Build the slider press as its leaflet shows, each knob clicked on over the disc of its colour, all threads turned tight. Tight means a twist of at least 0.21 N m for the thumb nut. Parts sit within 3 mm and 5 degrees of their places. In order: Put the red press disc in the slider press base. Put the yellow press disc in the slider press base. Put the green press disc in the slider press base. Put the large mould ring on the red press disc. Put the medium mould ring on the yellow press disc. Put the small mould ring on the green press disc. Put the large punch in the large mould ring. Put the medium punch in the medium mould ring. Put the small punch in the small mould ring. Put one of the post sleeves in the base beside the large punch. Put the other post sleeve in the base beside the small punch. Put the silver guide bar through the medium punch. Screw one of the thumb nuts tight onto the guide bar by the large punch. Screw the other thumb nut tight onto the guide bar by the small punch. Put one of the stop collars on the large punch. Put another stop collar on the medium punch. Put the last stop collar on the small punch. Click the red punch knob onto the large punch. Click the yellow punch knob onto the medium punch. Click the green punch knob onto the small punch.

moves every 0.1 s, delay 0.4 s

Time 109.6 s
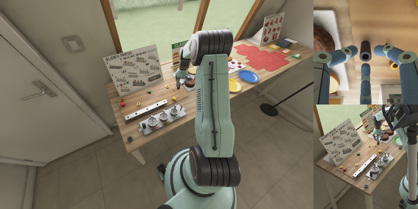C555 R548652408500600500400500504033t500476647i521512647m479512646e543544334 E470555

Rt500505500i495497500m504498500
hold
Rt500505500m504498500
Rt500505500i495497500m504498500
Rt500505500i495497500m504498500
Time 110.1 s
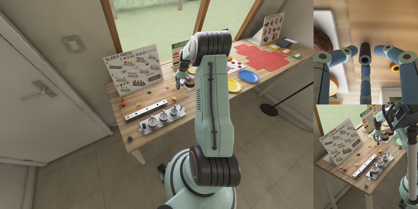C555 R548653408500600500400500504033t500476647i521512647m479512646e543545335 E470555

Rt500505500i495497500m504497500
Rt500501499i498499499m501499499
Rt500505497i493496496m507496496
Rt500509495i488493493m512493493
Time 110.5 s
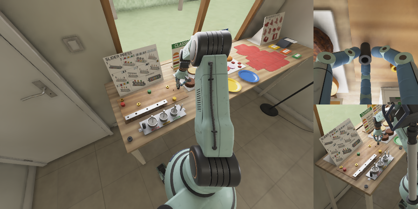C555 R548653408500600500400500504023t500481647i517510647m483510647e543545335 E470555

Rt500511495i486492492m514492493
R500496500
R500490500
R500482497m512493493
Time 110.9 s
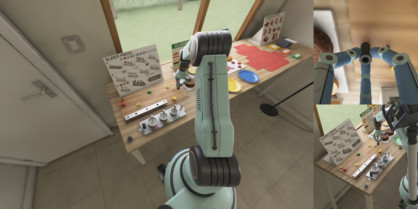C555 R548653408500600500400500504018t500483647i514508647m485509647e543545335 E470555

R500474491i488492493
R499470481
R498474468
R498481459
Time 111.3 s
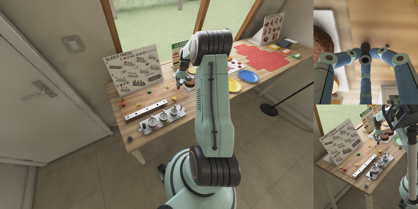C555 R548651408500600500400500504016t500484646i513508646m486509646e543544334 E470555

R498486454
R497489452
R497490451
R497489451
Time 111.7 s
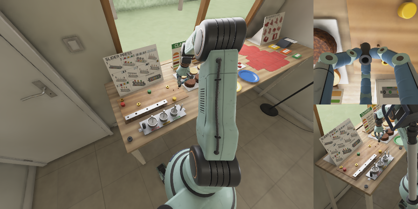C555 R547640400500600500400500504016t500484646i513508646m486509646e543533325 E470555

R497489451
R497490454
R498491457
R498492465i488491493m511492494
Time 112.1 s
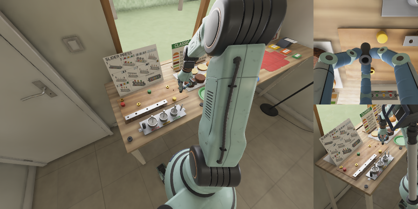C555 R546635379500600501400500504015t500484646i513508646m486509646e541520309 E470555

R499495476
R499497488
R500499496
hold
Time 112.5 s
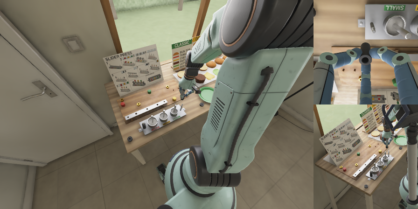C555 R545630358500600501400500504015t500484646i513508646m486509646e540511292 E470555

hold
hold
R499504501499500500500
R499509502498500499500
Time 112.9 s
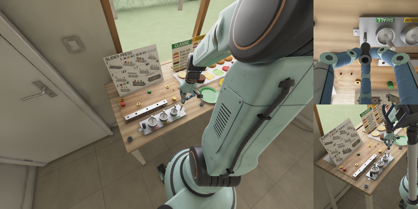C555 R545629351500600500400500504016t500484646i513507646m486508646e540509286 E470555

R500510502
R500509501499500500500
R500510500
R500512500
R500516500
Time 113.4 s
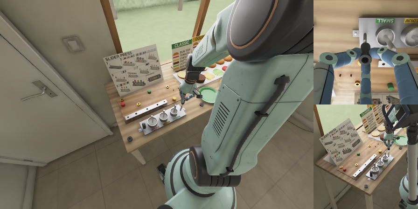C555 R544631352501600499400501504016t500484646i513507646m486508646e540510288 E470555

R500520500
R500522499
R500521500
R500521500
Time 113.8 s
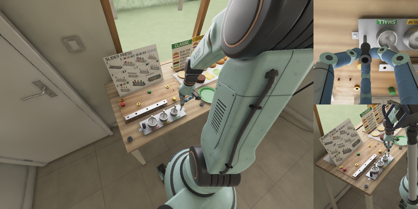C555 R544635352501600498400501504016t500484646i513507646m486508646e540512292 E470555

R500521500
R500517500
R500512500
R499506499
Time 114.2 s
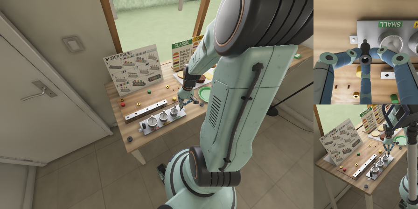C555 R544644352501600498400501504016t500484646i513507646m486508646e540515299 E470555

hold
hold
Rt500508496i491493495m508494496
Rt500503499i497498499m503498499
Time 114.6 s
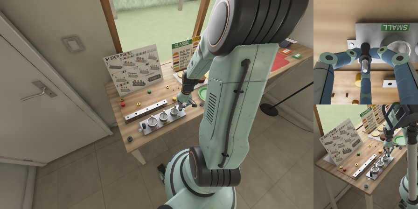C555 R545652352501600497400501504016t500484646i513507646m486508646e540518305 E470555

Rt500499500i501501500m499501500
Rt500497500i503502500m497502500
Rt500495500i504502500m496503500
Rt500483500i515509500m485509500
Rt500477500i521512500m481511500
Rt500483500m484509500
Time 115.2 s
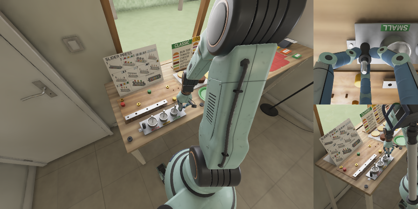C555 R544652352501600498400501504018t500482647i514508647m485508646e540518305 E470555

Ri510506500
hold
Ri502502500
hold
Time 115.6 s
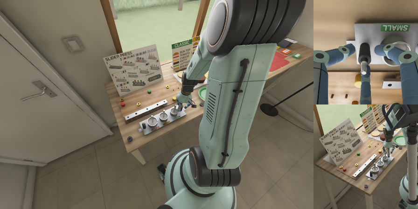C555 R544652352501600498400501504048t500466647i526515647m473516646e540518305 E470555

R500499500i502502500
R500492500i501502500
R500484500
R500475500i499500500
R500468500
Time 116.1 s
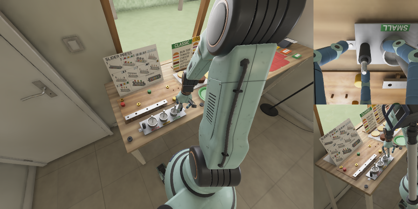C555 R544652352501600498400501504067t500458647i536520647m464521646e540518305 E470555

R498464500
R492464501
R478471501500500500500
R463480500
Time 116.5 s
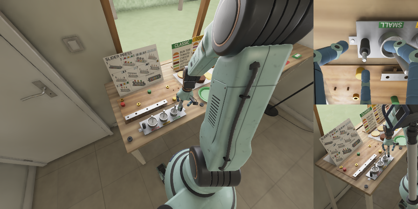C555 R544644352501600498400501504068t500458647i537522647m464521646e540515300 E470555

R452492499501500500500
R447501499501500501500
R445505499
R444507499501500501500
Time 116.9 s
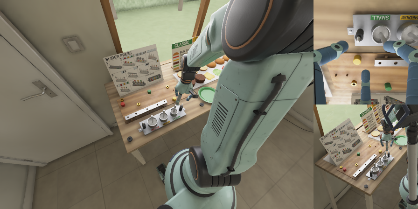C555 R537630352501600498400501504067t500458647i536521647m464521646e539510289 E470555

R445507499
R446507500501499502500
R448512500501499502500
R455519499501500502500
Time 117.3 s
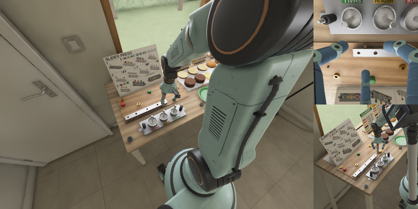C555 R514630351501600499400501504067t500458647i536521647m464521646e534511288 E470555

R468528499
R481533500
R492529500
R498520500
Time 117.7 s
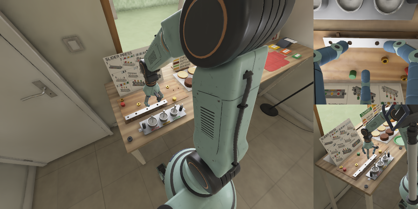C555 R494633351500600501400500504067t500458647i536521647m464521646e526514293 E470555

R501511500
R501504500
R500500500
hold
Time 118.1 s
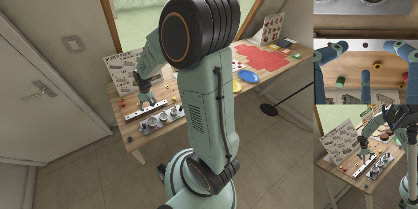C555 R484646351499600501400499504067t500458647i536521647m464521646e518520301 E470555

R500501500
R500505500
R500511500
R500519499500501500500
R500524499
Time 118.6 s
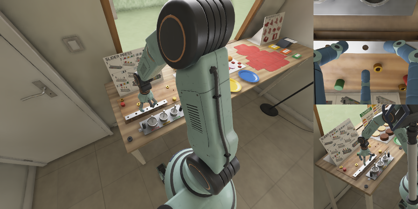C555 R484648351499600501400499504067t500458647i536521647m464521646e517521302 E470555

R500520500501501500500
R500513500
R500506499500500500500
hold
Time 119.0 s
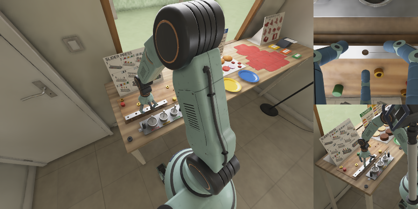C555 R484654351499600501400499505067t500458647i536521647m464521646e515523305 E470555

hold
Rt500506500i495496500m509495500
Rm508496502
Rm508496502
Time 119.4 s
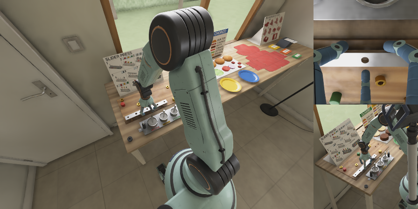C555 R484659351499600502400499505067t500458647i536521647m464521646e513526308 E470555

Ri498499500m509495501
Rm511494499
hold
Rm510494497
Rt500500499i499500500m513492496
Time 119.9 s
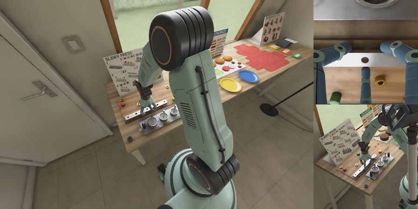C555 R484659351499600502400499505054t500464647i532518647m472517648e513526308 E470555

Rt500501499i498501500m514491495
Ri496502500m514491494
Rt500504499i494504499m514491493
Rt500505499i492505499m515491493
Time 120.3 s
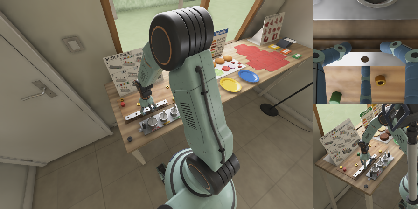C555 R484659351499600502400499505049t500464647i532517647m478513648e513526308 E470555

Rt500507499i491506498
hold
hold
hold
R500499500
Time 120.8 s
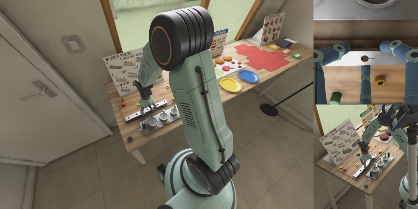C555 R484659350499600502400499505049t500463646i532517647m479512648e513526308 E470555

R500492500
R500484500
R500474500
R501466500
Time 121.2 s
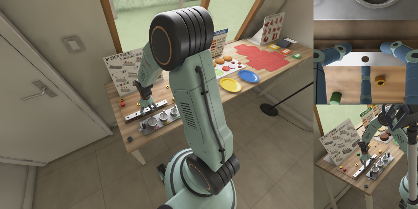C555 R484659350499600502400499505048t500465647i532519646m479513648e513526308 E470555

R501463500
R503462499
R512464494
R522468488
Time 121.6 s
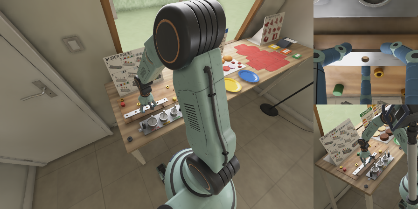C555 R484653350499600502400499505048t500465647i531519646m478513648e515523304 E470555

R534479480
R542488475
R544494474
R541496477500499500500
